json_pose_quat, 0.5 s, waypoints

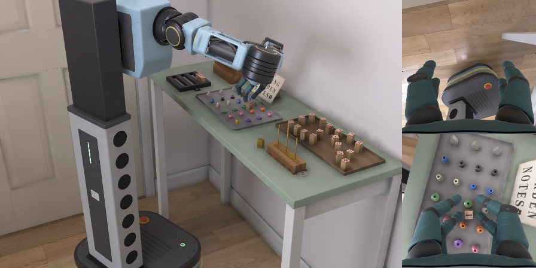R 371 -248 883, 5 47 -88, 99 -11 0, 24, tips 19 -20 131, 19 20 131, -19 20 131, -19 -20 131. L 145 377 465, 0 0 -100, 87 -49 0, 112, tips 19 66 131, 19 -66 131, -19 -66 131, -19 66 131. Base. Camera -977 -1303 1626, 64 61 -47, 69 -73 -1
{"right": {"position": [0.371, -0.248, 0.883], "rotation": [0.163, -0.723, -0.647, -0.180], "gripper": 0.024, "thumb": [0.019, -0.020, 0.131], "index": [0.019, 0.020, 0.131], "middle": [-0.019, 0.020, 0.131], "ring": [-0.019, -0.020, 0.131]}, "left": {"position": [0.145, 0.377, 0.465], "rotation": [0.001, -0.863, -0.505, 0.000], "gripper": 0.112, "thumb": [0.019, 0.066, 0.131], "index": [0.019, -0.066, 0.131], "middle": [-0.019, -0.066, 0.131], "ring": [-0.019, 0.066, 0.131]}, "base": [0.000, 0.000, 0.000]}

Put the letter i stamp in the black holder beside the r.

{"right": {"position": [0.370, -0.248, 0.867], "rotation": [0.161, -0.713, -0.659, -0.178]}}
